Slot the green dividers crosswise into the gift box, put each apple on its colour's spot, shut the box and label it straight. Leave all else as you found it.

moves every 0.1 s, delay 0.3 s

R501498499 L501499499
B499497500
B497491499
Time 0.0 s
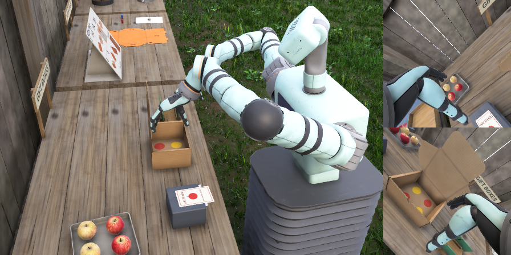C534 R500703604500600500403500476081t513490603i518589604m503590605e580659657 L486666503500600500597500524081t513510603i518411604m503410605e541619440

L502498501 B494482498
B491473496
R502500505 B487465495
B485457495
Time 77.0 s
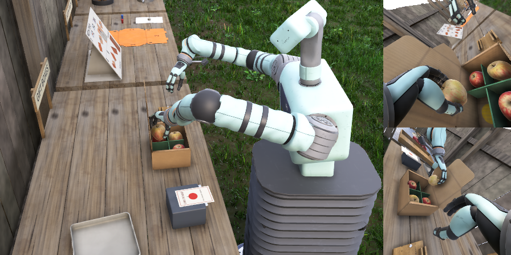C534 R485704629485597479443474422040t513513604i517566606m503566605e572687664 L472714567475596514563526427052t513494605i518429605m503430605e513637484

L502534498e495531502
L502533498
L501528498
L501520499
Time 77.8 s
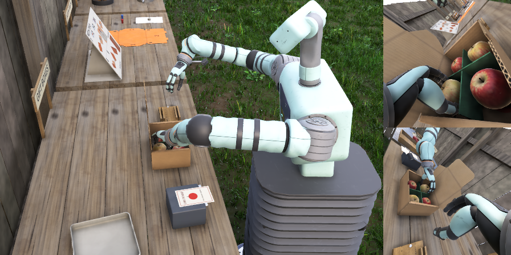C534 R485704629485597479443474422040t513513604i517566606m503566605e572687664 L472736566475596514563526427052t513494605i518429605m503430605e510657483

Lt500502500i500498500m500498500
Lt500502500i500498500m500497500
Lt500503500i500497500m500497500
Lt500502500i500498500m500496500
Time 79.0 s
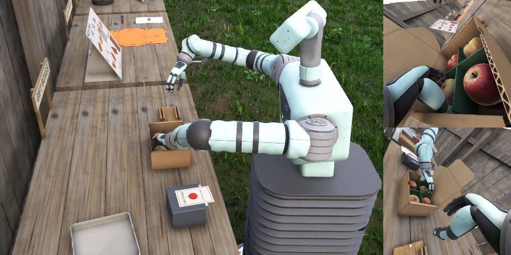C534 R485704629485597479443474422040t513513604i517566606m503566605e572687664 L473739566475596514563526427060t513497605i518425605m503426605e510660483

L503467499
L502473499m501500500
L502484500
hold
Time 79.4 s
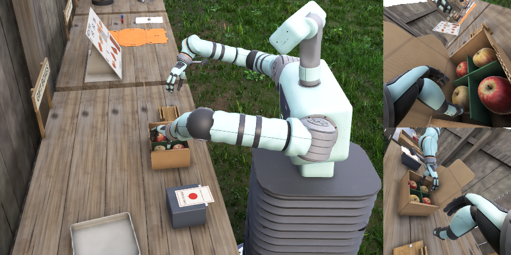C534 R485704629485597479443474422040t513513604i517566606m503566605e572687664 L473728566475596514563527427061t513497605i518425605m503424605e511649483

hold
R501498499 L500498499t500499500
R502492499e500491500 L501492499500501501500e498515488
R502484499e501480501 L502484499e497531475
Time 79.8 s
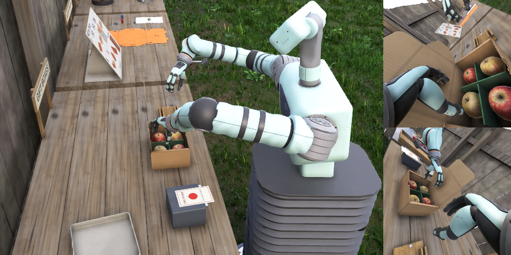C534 R485704629485597479443474422040t513513604i517566606m503566605e572687664 L473720566475596514563526427061t513497605i518425605m504424605e512643483

R502479498500500501500e501475500 L502480498e502537476
R502482498e500479499 L501483498e506540482
R501488499500500500500e498486498 L501490499e509543489
R500497500e497495499 L500499499e507540495
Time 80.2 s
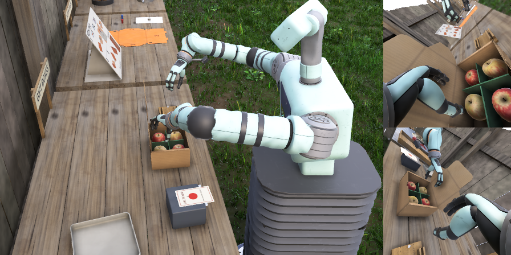C534 R485701629485597479443474422040t513513604i517566606m503566605e573682665 L473717567475596513563527427060t513497605i518425605m504424605e511649477

Le504522498
R500500499 L500500499500500500500
hold
hold
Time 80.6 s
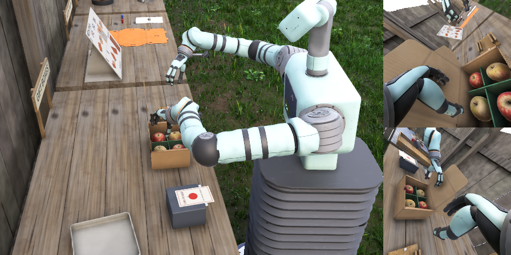C534 R485696629484597479443474422040t513513604i517566606m503566605e573675664 L473712566475596513563526427060t513497605i518425605m504424605e514665471

B499498501
B496492506
B492481515
R502498502500500500500 B488470523
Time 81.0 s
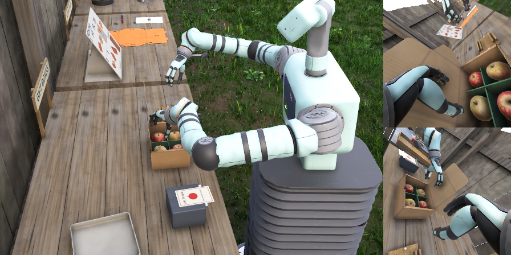C534 R485697629484597479443474422040t513513604i517566606m503566605e573675664 L473713566475596513563526427060t513497605i518425605m504424605e514667471

R503499505 B484460530
B481452536
B479446541
B478443543
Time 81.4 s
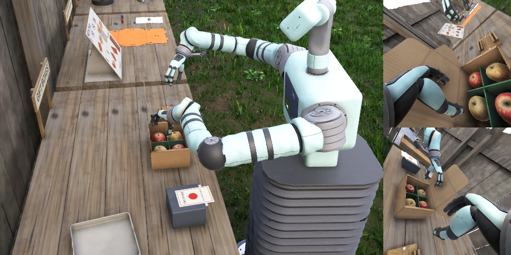C534 R484696631486597479448475419040t513513604i517566606m503566605e570675675 L476713568475596512567527430060t513497605i518425605m504424605e524667478

B478442544
B478443543
B479447541
B482453536
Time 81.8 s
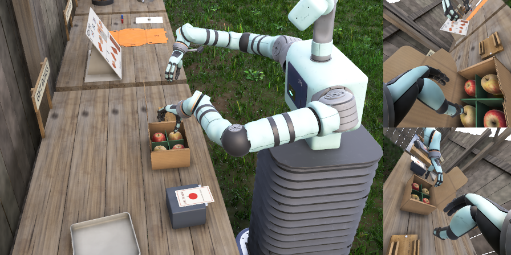C534 R482696640488597477457474414040t513513604i517566606m503566605e564675689 L481713576473596509574526438060t513497605i518425605m504424605e537667488

B484461530
B488470523
B492481515
B497492506
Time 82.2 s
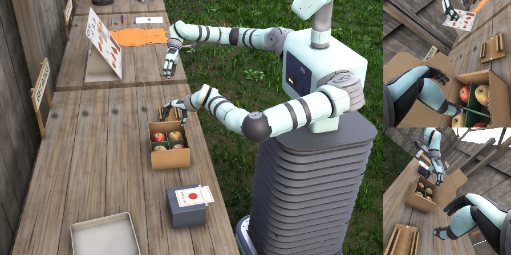C534 R479696648491597475469474408040t513513604i517566606m503566605e551675709 L486713585472596505582526449060t513497605i518425605m504424605e555667507

hold
hold
hold
hold
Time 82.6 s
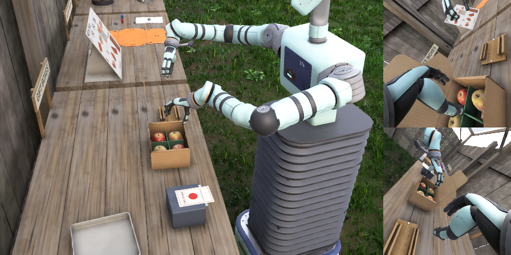C534 R477696650492597475473474407040t513513604i517566606m503566605e548675712 L487713587472596504584526452060t513497605i518425605m504424605e558667510

hold
hold
hold
hold
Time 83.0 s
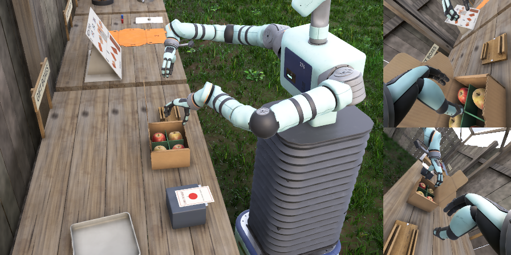C534 R477696649492597475473474407040t513513604i517566606m503566605e549675713 L487713586472596504584526452060t513497605i518425605m504424605e558667511

R500499497498503498500t500506500i500494500m501495500 L501485494501497501500t499495500i500506500m500505500
R498500496495506496500 L501470490501493502500t499489500i500511500m500511500
R496500494491508494500i500494500m500495500 L500459486502490502500t500488500i500513500m500512500
R494501493489510493500t500501500i500497499m500499500 L498453483503487503500t500489500i500512500m500512500
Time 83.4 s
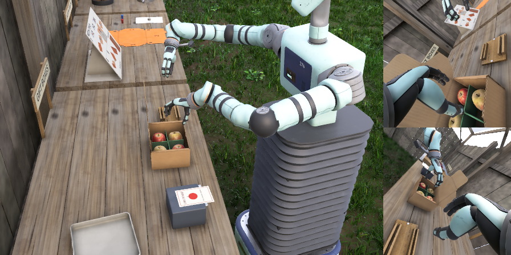C534 R477696649493597475472474408040t513513604i517566606m503566605e549675712 L487712586472596504584526453060t513497605i518425605m504424605e558666510

R493501492489512493500t500505499i500495499m500498500 L494451481503486504500t500492500i500505500m500505500e500476495
R493502491489512492500t500501500i500499500m500499500 L489452481503485504500t500497500i500504500m500505500e498474499
R493502491488512492500t500504499i500497499m500498499 L484455481503483504500t500497500
R493502491488512492500t500499500i501502500m500498500 L478460481503482504500i500503500
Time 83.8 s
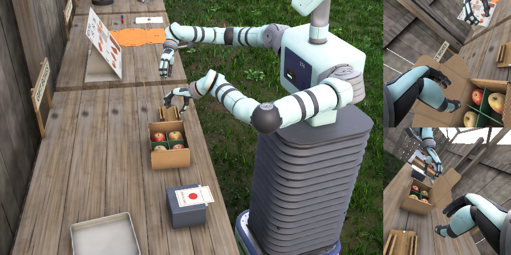C534 R475697647497593464459466415029t513518605i517559606m503561605e549678711 L486696581468595503589531466036t513485605i518438605m504436605e559660506

R495501493490511493500 L472465483503482504500t500493499i500505499m500503499
R496501494492509494500 L469473486503483504500t500499500i500499500m500501500
R497500495494506496500 L471481488503485504500i500498500
R499499496496504498500 L476488491502488504500
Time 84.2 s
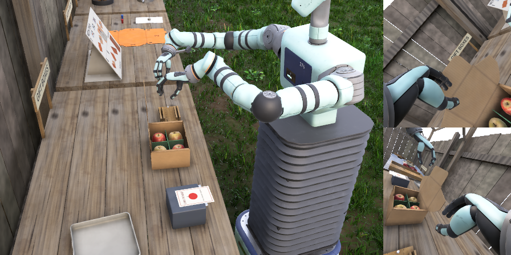C534 R471698642501586448440459431024t513521604i517556605m504559605e549683710 L478677572463593499592537491028t513481605i518442605m504441605e557650508

R501499497498502499500 L487494495i500499500
hold
L502499499500500501500
hold
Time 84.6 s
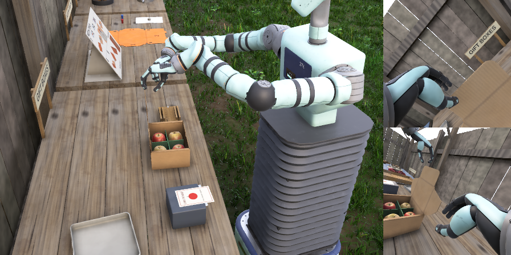C534 R469699640501580440430458442026t513520604i518559605m504558605e550686709 L464668567459591494590541514026t513479605i518441605m504442605e554647517

R501498500500501500500 L501500499t500497500i500502500m500503500
R499499498498503498500 L498507500t500494500i500504500m500505500
R498500496495505496500 L496515500m500505500
R496501494492508495500 L497518500t500495500i500504500m500505500
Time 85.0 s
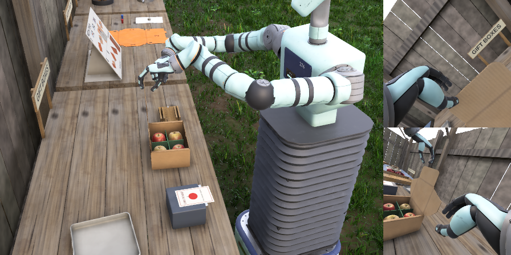C534 R470699640501580440430458443026t513520604i518559605m504558605e550686709 L464668566458591494590542515026t513480605i518441605m504442605e554647517

R495501492490510494500 L499517500t500495500i500504500m500505500e500507502
R495501491489511493500 L501510499t500495500i500504500m500505500
R495502492489512492500 Lt500495500i500504500m500505500
R495502492489512492500 Lt500495500i500504500m500506500
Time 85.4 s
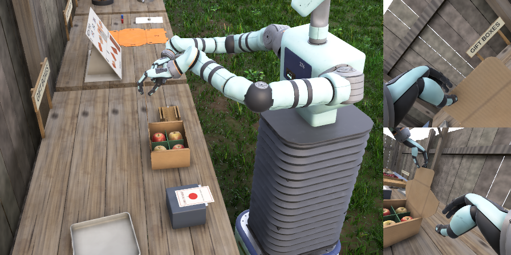C534 R467700638500574432422458454026t513520604i518559605m504558605e551688708 L462675567458591493590542514015t513474605i518446605m504448605e553650518

R495502491489511493500 Lt500495500i500505500m500506500
R495502491489511493500 Lt500495500i500505500m500505500
R495502491490511492500 L503498500500500501500t500500499i500505500m500500499
R494502492490512492500 L511499501499500504500t500500499i500505500
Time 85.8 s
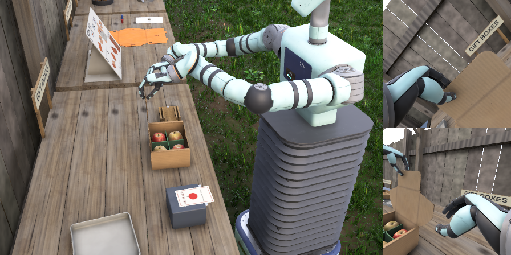C534 R464701634495561421411462476026t513520604i518559605m504558605e552691707 L462677567458591494590542514004t513469605i518450605m504453606e553651518

R494502492489512492500 L521501502499500508500t501493498i500502499m500504498
R496501491489511493500e494494499 L525503503498500511500t501487496i499504497m500506498
R497501490490511493500e500515490 L526504503498500512500t502482494i499507496m500507497
R496501489489511492500e507539477 L525507503498500514500i499508496m500508496
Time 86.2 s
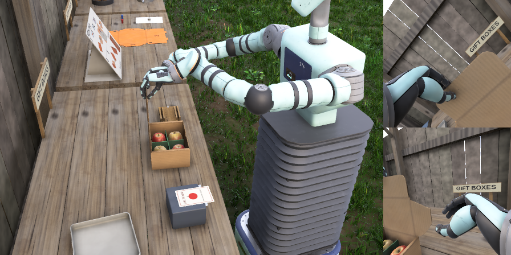C534 R461703631489550414405470495026t513520604i518559605m504558605e551689708 L464677567456589493588545514003t513469605i518454606m504454606e554651517

R494501491489512492500e510548468 L524509503498500517500
R494502492489512492500e510544464 L519512502497500518500t502486495m501509496
R495503492490512493500e508537463 L513515501497500517500t502487495
R495503493492510494500 L507518500498500517500
